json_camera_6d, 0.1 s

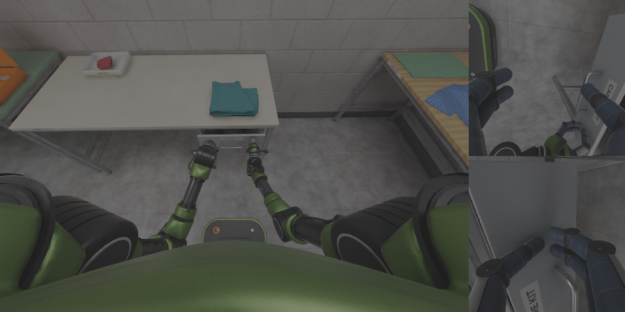R 114 -84 1022, 0 -45 89, 0 89 45, 3, tips 0 -11 146, 12 9 147, -12 10 147. L -116 9 836, -1 32 95, -5 -95 31, 80, tips 0 50 146, 12 -48 146, -12 -47 146. Base. Head 0 62. Camera 1545, 0 -47 -88
{"right": {"position": [0.114, -0.084, 1.022], "rotation": [1.000, -0.001, 0.001, 0.001, 0.891, 0.455], "gripper": 0.003, "thumb": [0.000, -0.011, 0.146], "index": [0.012, 0.009, 0.147], "middle": [-0.012, 0.010, 0.147]}, "left": {"position": [-0.116, 0.009, 0.836], "rotation": [-0.999, 0.049, -0.023, -0.053, -0.948, 0.314], "gripper": 0.080, "thumb": [0.000, 0.050, 0.146], "index": [0.012, -0.048, 0.146], "middle": [-0.012, -0.047, 0.146]}, "base": [0.000, 0.000, 0.000], "head": [-0.001, 1.083]}

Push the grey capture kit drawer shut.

{"right": {"position": [0.114, -0.085, 1.024], "rotation": [1.000, -0.001, 0.001, 0.000, 0.891, 0.455], "gripper": 0.006, "thumb": [0.000, -0.014, 0.147], "index": [0.012, 0.009, 0.147], "middle": [-0.012, 0.009, 0.146]}, "left": {"position": [-0.116, 0.009, 0.836], "rotation": [-0.999, 0.049, -0.023, -0.053, -0.948, 0.315], "gripper": 0.081, "thumb": [0.000, 0.050, 0.145], "index": [0.012, -0.048, 0.146], "middle": [-0.012, -0.047, 0.146]}, "base": [0.000, 0.000, 0.000], "head": [-0.002, 1.083]}
